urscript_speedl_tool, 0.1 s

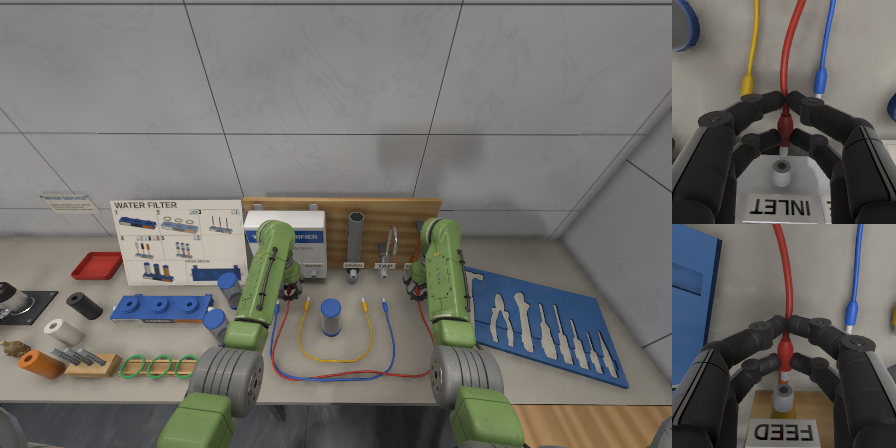R 253 734 442, 0 100 -2, -100 0 -5, 0, tips 19 -5 147, 18 10 146, -18 11 144, -18 -10 144. L -145 735 443, 0 100 1, -100 0 -2, 0, tips 19 9 147, 18 -7 147, -18 -9 144, -18 12 146. Base. Camera 827, 0 71 71, 100 0 0

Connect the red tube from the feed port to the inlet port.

speedl(in_tool([-0.032, -0.009, 0.002, 0.00, 0.01, 0.04]), a=5) # right
rq_move(255) # right
set_thumb([0.000, 0.000, 0.000]) # right
set_index([0.000, 0.000, 0.000]) # right
set_middle([0.000, 0.000, 0.000]) # right
set_ring([0.000, 0.000, 0.000]) # right
speedl(in_tool([0.000, 0.000, 0.000, 0.00, 0.00, 0.00]), a=5) # left
rq_move(255) # left
set_thumb([0.000, 0.000, 0.000]) # left
set_index([0.000, 0.000, 0.000]) # left
set_middle([0.000, 0.000, 0.000]) # left
set_ring([0.000, 0.000, 0.000]) # left
set_base([0.000, 0.000, 0.00])
